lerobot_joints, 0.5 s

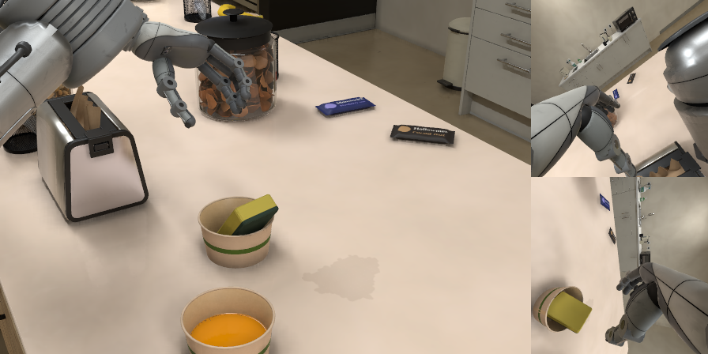R joints 125 16 -92 68 -106 97 -138, 634 77 218, 16 -70 -69, 98 22 0, 74, tips 11 6 134, 25 96 136, 7 96 135, -11 96 131. L joints 98 82 -49 114 93 -97 56, 570 309 358, 0 0 -100, -100 0 0, 104, tips 9 10 133, 25 -112 135, 7 -113 135, -11 -113 131. Torso joints 625. Camera 259 -770 614, 42 77 -48, 87 -48 -2
{"right_j1.pos": 124.9, "right_j2.pos": 16.5, "right_j3.pos": -91.7, "right_j4.pos": 67.7, "right_j5.pos": -106.2, "right_j6.pos": 97.1, "right_j7.pos": -138.4, "right_grip.pos": 72, "right_thumb_x.pos": 11.2, "right_thumb_y.pos": 5.6, "right_thumb_z.pos": 133.8, "right_index_x.pos": 25.2, "right_index_y.pos": 95.9, "right_index_z.pos": 135.7, "right_middle_x.pos": 6.8, "right_middle_y.pos": 96.3, "right_middle_z.pos": 134.9, "right_ring_x.pos": -11.4, "right_ring_y.pos": 96.5, "right_ring_z.pos": 131.3, "left_j1.pos": 97.6, "left_j2.pos": 82.1, "left_j3.pos": -49.2, "left_j4.pos": 114.0, "left_j5.pos": 93.2, "left_j6.pos": -96.8, "left_j7.pos": 56.1, "left_grip.pos": 100, "left_thumb_x.pos": 8.8, "left_thumb_y.pos": 10.0, "left_thumb_z.pos": 133.1, "left_index_x.pos": 24.9, "left_index_y.pos": -112.4, "left_index_z.pos": 134.9, "left_middle_x.pos": 6.5, "left_middle_y.pos": -112.6, "left_middle_z.pos": 135.3, "left_ring_x.pos": -11.3, "left_ring_y.pos": -113.2, "left_ring_z.pos": 131.3, "t1.pos": 624.9}

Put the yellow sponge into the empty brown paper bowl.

{"right_j1.pos": 125.1, "right_j2.pos": 16.4, "right_j3.pos": -91.7, "right_j4.pos": 67.5, "right_j5.pos": -106.2, "right_j6.pos": 97.2, "right_j7.pos": -138.6, "right_grip.pos": 72, "right_thumb_x.pos": 11.4, "right_thumb_y.pos": 5.4, "right_thumb_z.pos": 133.6, "right_index_x.pos": 25.1, "right_index_y.pos": 96.3, "right_index_z.pos": 135.0, "right_middle_x.pos": 6.8, "right_middle_y.pos": 96.3, "right_middle_z.pos": 134.8, "right_ring_x.pos": -12.1, "right_ring_y.pos": 96.4, "right_ring_z.pos": 131.4, "left_j1.pos": 97.6, "left_j2.pos": 82.1, "left_j3.pos": -49.2, "left_j4.pos": 114.0, "left_j5.pos": 93.2, "left_j6.pos": -96.8, "left_j7.pos": 56.1, "left_grip.pos": 100, "left_thumb_x.pos": 8.8, "left_thumb_y.pos": 10.0, "left_thumb_z.pos": 133.1, "left_index_x.pos": 24.9, "left_index_y.pos": -112.4, "left_index_z.pos": 134.8, "left_middle_x.pos": 6.5, "left_middle_y.pos": -112.6, "left_middle_z.pos": 135.3, "left_ring_x.pos": -11.3, "left_ring_y.pos": -113.2, "left_ring_z.pos": 131.3, "t1.pos": 624.9}
